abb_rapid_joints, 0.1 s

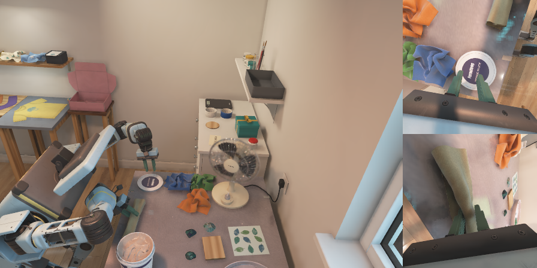R joints 152 8 -101 127 -120 94 30, 485 11 28, 74 0 -67, 67 1 74, 23. L joints 147 59 -78 111 -76 98 -36, 521 272 117, 17 -13 -98, -99 1 -17, 32. Torso joints 165. Base. Camera 786 -988 1129, 0 86 -52, 100 3 6
T_ROB_R: MoveAbsJ [152.1,7.7,-101.4,126.6,-120.2,94.4,30.0], vmax, fine, tool0;
T_ROB_R: g_MoveTo 22.8;
T_ROB_L: MoveAbsJ [147.0,58.5,-78.4,110.6,-76.4,98.1,-35.9], vmax, fine, tool0;
T_ROB_L: g_MoveTo 31.8;
Set_torso [165.3];
Set_base [0.0,0.0,0.0];

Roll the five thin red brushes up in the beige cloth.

T_ROB_R: MoveAbsJ [152.5,8.2,-100.9,125.9,-119.7,94.0,28.9], vmax, fine, tool0;
T_ROB_R: g_MoveTo 40.2;
Set_base [-0.1,0.0,0.0];
